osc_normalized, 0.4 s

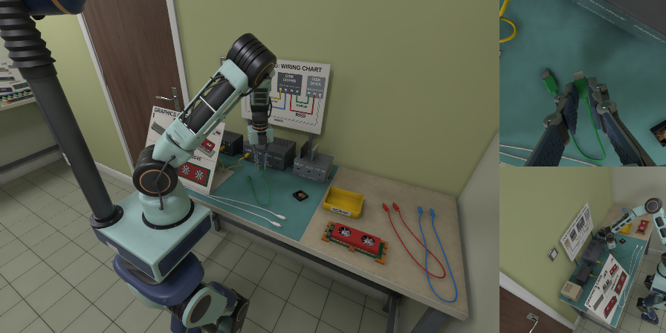R 492 -52 923, 2 -2 -100, 67 -74 2, 15. Base. Camera -301 -499 1527, 70 45 -56, 53 -85 -2

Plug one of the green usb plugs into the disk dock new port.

[0.160, -0.496, 0.087, -0.035, -0.029, -0.671, 0.89, 0.000, 0.000, 0.000]
